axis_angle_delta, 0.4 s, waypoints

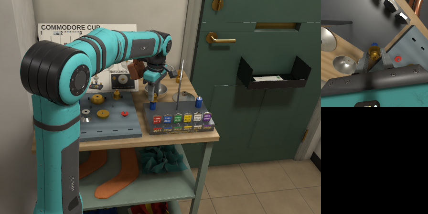R 610 -217 881, 0 0 -100, -91 41 0, 34. Camera -502 -244 1590, 82 0 -57, 5 -100 8

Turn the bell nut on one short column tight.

position: 0.0 0.0 0.0; rotation: 0.00 0.00 1.00 12.8; gripper: 2.7
